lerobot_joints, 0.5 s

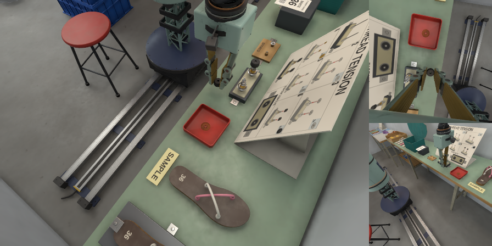R joints 44 50 103 0 27 -134, 598 -546 828, 1 -1 -100, -100 -1 -1, 26. Torso joints 146. Camera 792 -947 1381, -31 34 -89, 82 56 -7
{"j1.pos": 43.8, "j2.pos": 49.5, "j3.pos": 102.5, "j4.pos": -0.3, "j5.pos": 27.3, "j6.pos": -133.9, "grip.pos": 15, "t1.pos": 145.7}

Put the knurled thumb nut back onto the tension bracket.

{"j1.pos": 42.9, "j2.pos": 45.3, "j3.pos": 101.1, "j4.pos": 0.1, "j5.pos": 33.4, "j6.pos": -153.3, "grip.pos": 8, "t1.pos": 145.7}
